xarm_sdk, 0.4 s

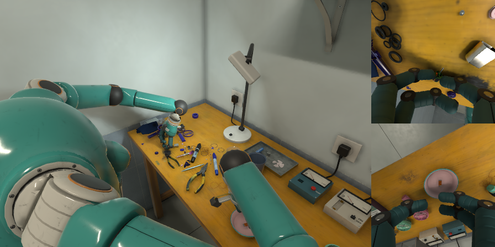R 423 -252 113, 26 -1 -97, 36 93 8, 16, tips 0 -17 129, 12 16 131, -12 16 131. L 447 317 7, -36 27 -89, -10 -96 -25, 0, tips 0 19 130, 12 -6 129, -12 21 97. Camera 81 -499 690, 45 71 -54, 83 -56 -5
right.set_servo_cartesian([423.5, -252.0, 112.6, 175.0, 14.0, 157.7])
right.set_gripper_position(110)
right.move_thumb(0.0, -17.0, 129.3)
right.move_index(11.5, 16.2, 130.5)
right.move_middle(-11.5, 16.5, 130.7)
left.set_servo_cartesian([447.1, 317.1, 7.0, -164.5, 22.0, 0.1])
left.set_gripper_position(0)
left.move_thumb(0.0, 18.8, 129.6)
left.move_index(11.5, -5.8, 128.7)
left.move_middle(-11.5, 21.2, 97.5)

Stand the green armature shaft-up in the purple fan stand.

right.set_servo_cartesian([423.5, -252.1, 112.8, 175.0, 14.0, 157.7])
right.set_gripper_position(109)
right.move_thumb(0.0, -17.8, 129.8)
right.move_index(11.5, 15.9, 130.4)
right.move_middle(-11.5, 16.6, 130.6)
left.set_servo_cartesian([462.0, 317.9, 59.5, -165.1, 20.2, 0.6])
left.set_gripper_position(1)
left.move_thumb(0.0, 18.5, 129.3)
left.move_index(11.5, -3.7, 127.0)
left.move_middle(-11.5, 21.3, 97.5)
